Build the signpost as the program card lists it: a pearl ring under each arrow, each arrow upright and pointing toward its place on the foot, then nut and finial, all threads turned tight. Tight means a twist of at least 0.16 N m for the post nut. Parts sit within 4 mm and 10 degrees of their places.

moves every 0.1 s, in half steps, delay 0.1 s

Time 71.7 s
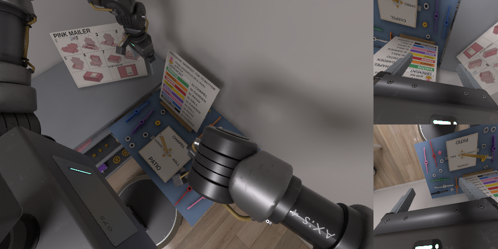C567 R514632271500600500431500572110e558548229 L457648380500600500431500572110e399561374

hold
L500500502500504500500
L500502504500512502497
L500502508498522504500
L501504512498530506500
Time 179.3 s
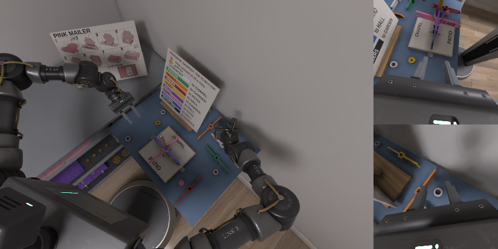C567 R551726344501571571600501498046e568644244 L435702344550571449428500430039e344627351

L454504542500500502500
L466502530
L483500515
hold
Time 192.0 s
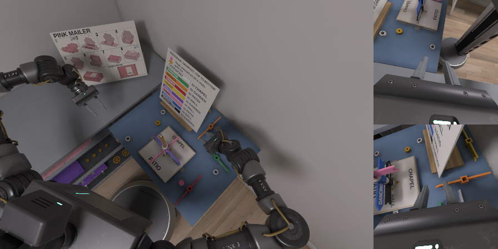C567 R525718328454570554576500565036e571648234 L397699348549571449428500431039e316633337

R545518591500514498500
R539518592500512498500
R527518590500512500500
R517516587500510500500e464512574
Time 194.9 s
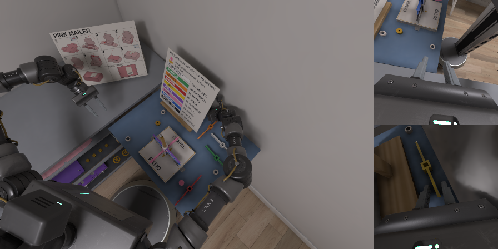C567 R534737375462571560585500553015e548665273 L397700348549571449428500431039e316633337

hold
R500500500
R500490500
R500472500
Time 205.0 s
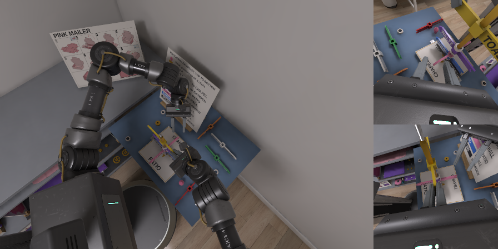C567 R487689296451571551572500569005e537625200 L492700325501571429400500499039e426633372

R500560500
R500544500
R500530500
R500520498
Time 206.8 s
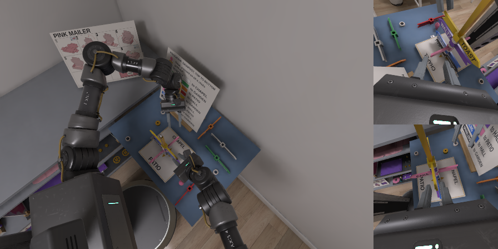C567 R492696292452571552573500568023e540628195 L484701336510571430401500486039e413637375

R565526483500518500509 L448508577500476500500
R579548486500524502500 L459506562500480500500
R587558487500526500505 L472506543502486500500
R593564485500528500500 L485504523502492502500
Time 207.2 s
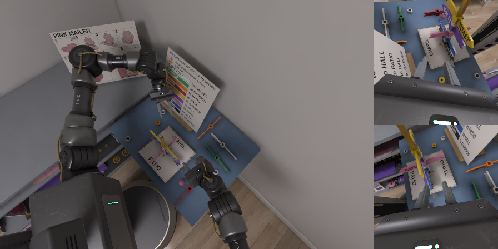C567 R508704289460571559583500556037e545634188 L475702349520570432404500472039e399642376

R591564487500528500505 L496500508
R593564487500530500500
R591562487500530500504
R585558486500528500500e509534480
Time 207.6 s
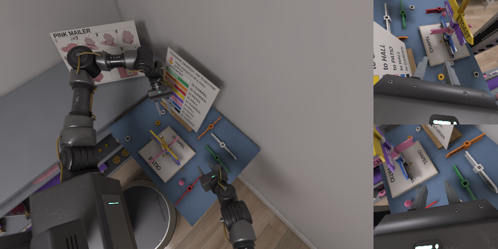C567 R527717286473570565592500538046e548645182 L475702350520571433404500471039e399642376

R575552488500524500500e507530484
R557540491500518498500e505526490 L500500500
R540530492500512498500e505526490
R522514497500508498500e502514494
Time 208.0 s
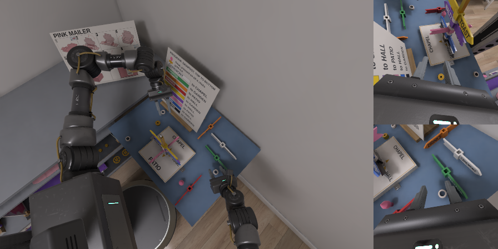C567 R539726284482571569597500526046e549650179 L475702350520571433404500471039e399642376

R508504498500504500503e500504500
hold
hold
hold
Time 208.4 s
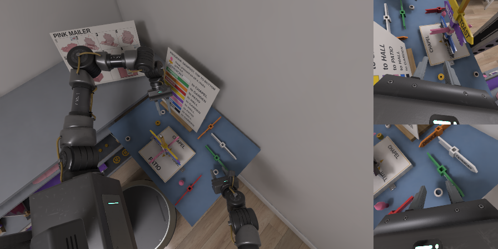C567 R540726284483571569597500524049e549651179 L475702350520571433404500471039e399642376

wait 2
R500514500
R500528500
R500538500
R500540500
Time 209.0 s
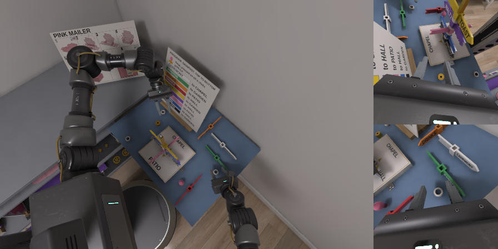C567 R540730284483571569597500524049e549654180 L475702350520571433404500471039e399642376

R500538500
R500532500
R500518500
hold
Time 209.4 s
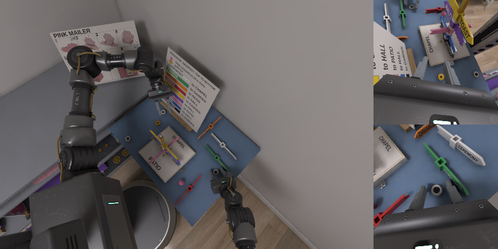C567 R540737284483571569597500524049e549659180 L475702350520571433404500471039e399642376

hold
R500500500500500500460
R500500500500500500460
R500500500500500500460
R500500498500500500460
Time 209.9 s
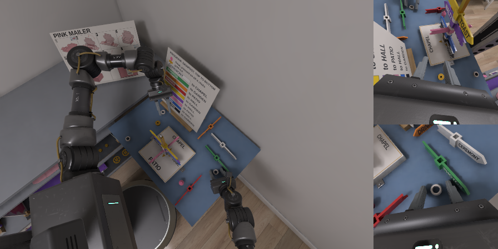C567 R540737284483571569597500524038e549659181 L475702350520571433404500471039e399642376

R500500498500500500469
hold
R500496500
R500480500
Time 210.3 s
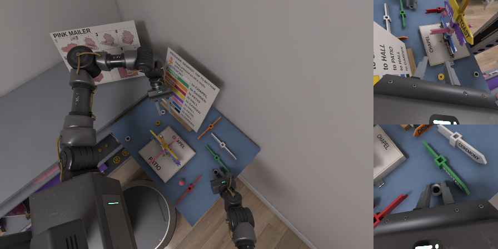C567 R540737284483571569597500524026e549659180 L475702350520571433404500471039e399642376

R498464500
R494452502500498500500
R486448503500496500500
R472440509500494500500
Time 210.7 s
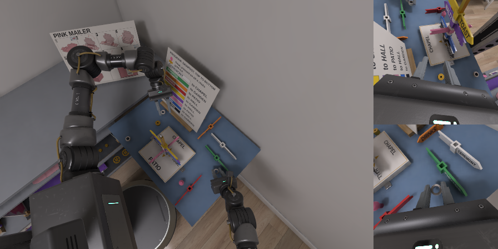C567 R539729285482570569597500525026e549653179 L475702350520571433404500471039e399642376

R455434512500490500500
R441426517500488500500e491444516
R431418518500486500500e487436521
R427414520500484500500
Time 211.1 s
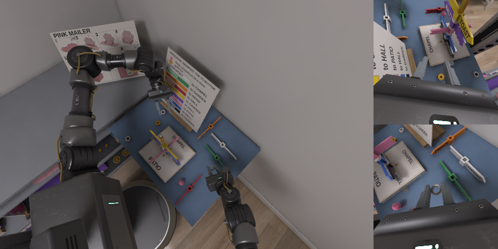C567 R528714288477570567595500532026e548642182 L475702350520571433404500471039e399642376

R427416520500484500500
R429416520500484500500
R427414520500484502500
R427416518500486502500
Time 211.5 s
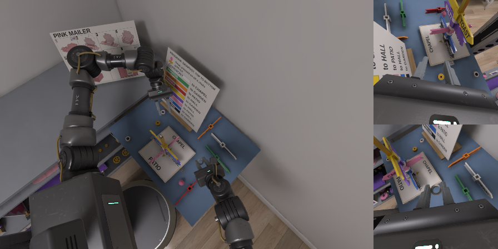C567 R513696292470571564590500543026e544630187 L475702350520571433404500471039e399642376

R427416518500486500500
R429414518500484500500e467438526
R429414520500484500500
R427414520500484500500
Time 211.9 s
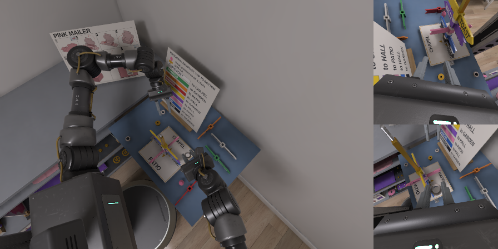C567 R498679295463571560585500552026e537618192 L475702350520571433404500471039e399642376

R427414520500486500500
R435420517500486500500
R441430515500488500500
R453444512500490500500
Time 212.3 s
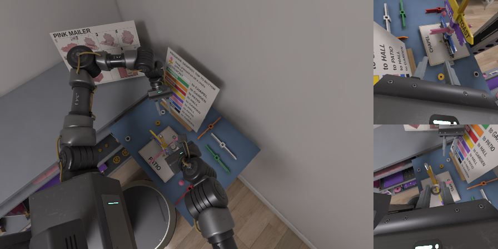C567 R484662299458571556580500560026e530608197 L475702350520571433404500471039e399642376

R468462508500492502500
R484478505
hold
hold
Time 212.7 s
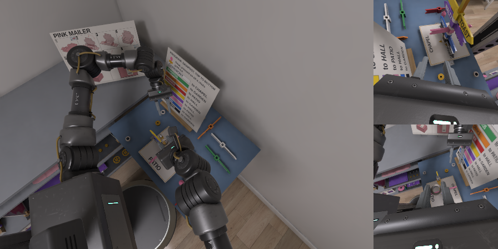C567 R479657300455571555578501563026e527606199 L475702350520571433404500471039e399642376

hold
hold
R491502516
R482502533
R476504545
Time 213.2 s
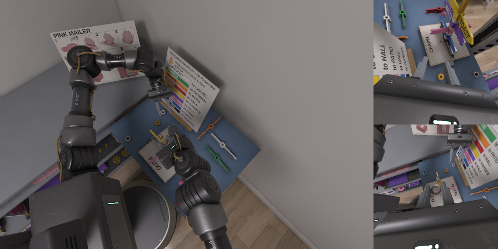C567 R479657302455571555578501563026e526606202 L475702349520571433404500471039e399642376

R478506543
R485514527
R494520508
R500526498
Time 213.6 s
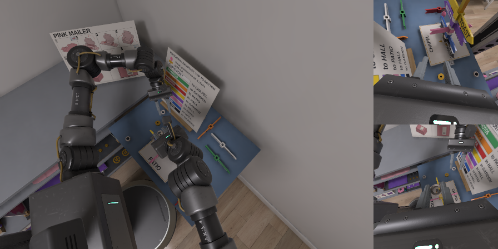C567 R474660309455571555578501563026e523608208 L475702350520571433404500471039e399642376

R502528498
R502524500
R500518500
R498516500
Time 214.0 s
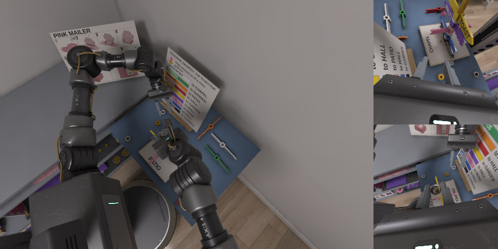C567 R475665309455571555578501563026e524611209 L475702350520571433404500471039e399642376

R498514498
R500514498
R500514500
R500524500e502506504
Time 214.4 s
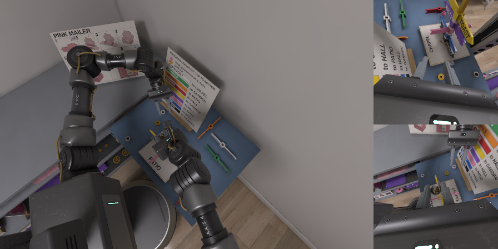C567 R475668309455571555578501563026e525612209 L475702350520571433404500471039e399642376

R500538500
R500558498
R500572498
R500580500
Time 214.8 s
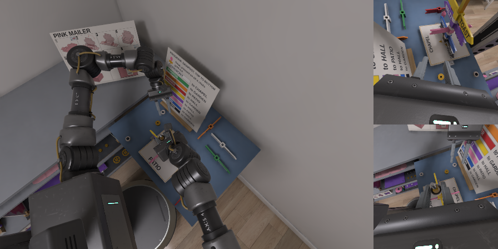C567 R475677309455571555578500563026e527618211 L475702350520571433404500471039e399642376

R500578500
R500564500
R500550498
R500534498
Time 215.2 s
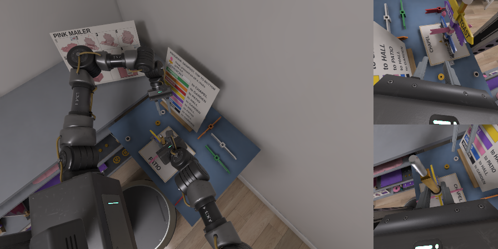C567 R475692309455571555578501563026e529626214 L475702350520571433404500471039e399642376

R500524500
hold
R500504500500500498518
hold
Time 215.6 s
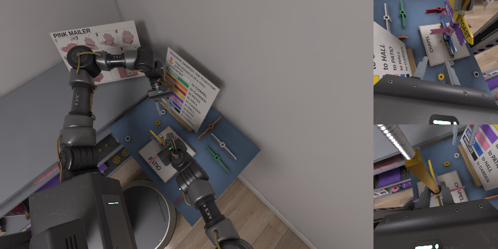C567 R475696309455571555578500563026e530628215 L475702350520571433404500471039e399642376

hold
hold
hold
hold
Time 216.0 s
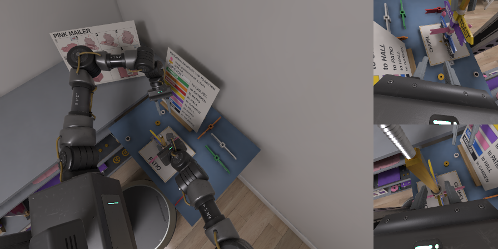C567 R475696309456571555578500563044e530628215 L475702350520571433404500471039e399642376

R509484488
R517472477
R524464467500504500500
R526468461500508500500
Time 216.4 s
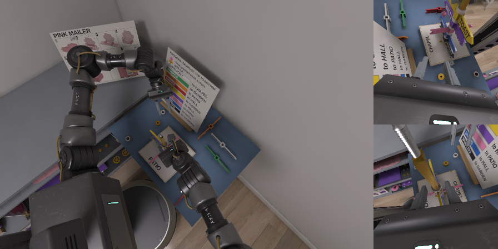C567 R478691305456571555578500562044e532625210 L475702350520571433404500471039e399642376

R526480461498518500500e510470456
R522494463496526498497
R518504463494534498500
R520510459492538498500
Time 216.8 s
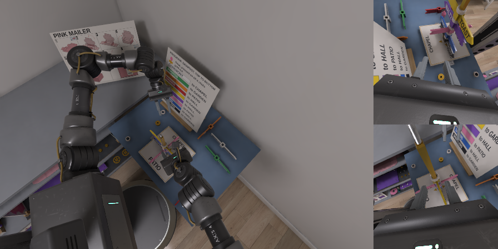C567 R482689298467573560588500548041e533619203 L475702350520571433404500471039e399642376

R520516457492538498500
R522518457492538496497
R520522457492538498500
R518526459494538498500
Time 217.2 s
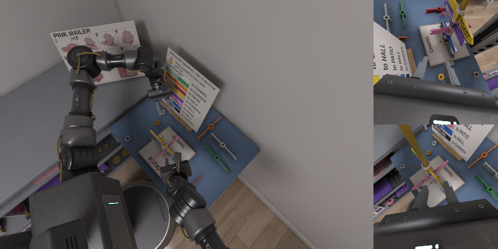C567 R487693289485576563598500522038e532615200 L475702350520571433404500471039e399642376

R520530457494538498500
R520532457492540500497
R520534455492540502500e471474522
R518538455492540500500
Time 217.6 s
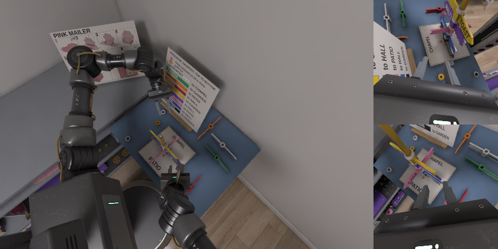C567 R491699280503579561600501494035e528610203 L475702350520571433404500471039e399642376

R518542455492538500500
R518544455492540502496
R520548455492540504500
R521550453492540504500
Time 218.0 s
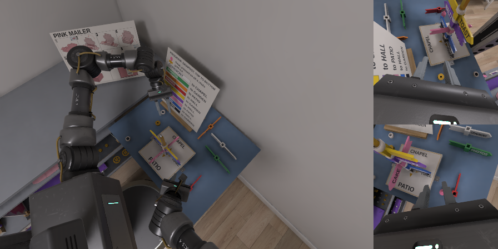C567 R495708271518582554594501467031e521608211 L475702350520571433404500471039e399642376

R519554453494540502500
R517556453494540502500e459512560
R514556457494536504500e473524551
R514552461494532504497e496542538
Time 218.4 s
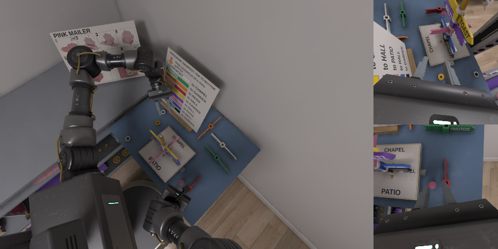C567 R499720262530585544582500443031e515611221 L475702350520571433404500471039e399642376

R512544467496526504500e507548528
R509530476496518502500e507536518
R505514488498510500500e501518512
R500504496
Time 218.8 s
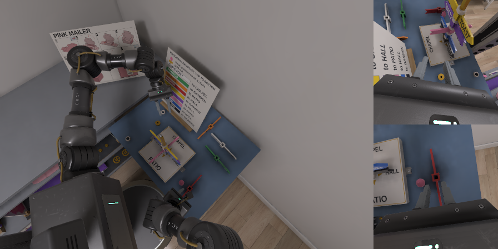C567 R501726257534587537573500432028e516619225 L475702350520571433404500471039e399642376

hold
hold
hold
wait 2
R500514500e514528503
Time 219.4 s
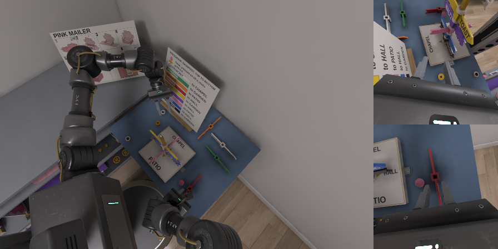C567 R501726257534586537573500432028e516619226 L475702350520571433404500471039e399642376

R500530500e524552505
R500540500e522558509
R500540500e509548515
R498536500
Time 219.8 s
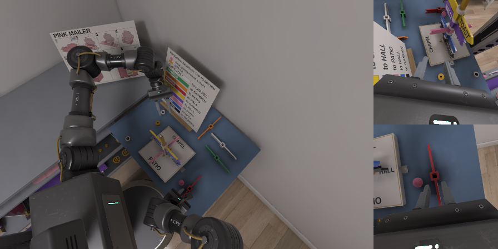C567 R501732257534587537573500432028e519629227 L475702350520571433404500471039e399642376

R498532500e510542509
R500520500e512532501
hold
R500500498
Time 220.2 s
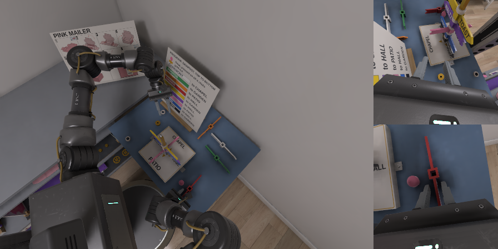C567 R501738257534586537573500432028e521635228 L475702350520571433404500471039e399642376

hold
R498500500500500500472
R500500500
hold
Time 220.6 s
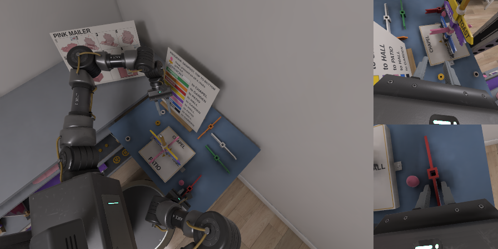C567 R501738257534586537573500432022e521635228 L475702350520571433404500471039e399642376

hold
hold
hold
R500490500
R500472500
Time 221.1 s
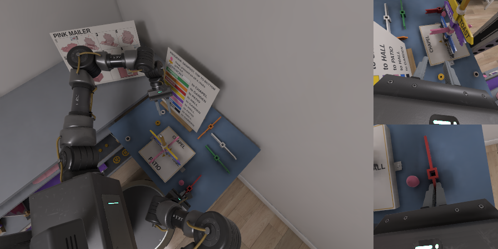C567 R501738257534587537573500432005e521635228 L475702350520571433404500471039e399642376

R500456500500498500500
R500448502500496500500
R500442508500490500500
R497434514500480500500
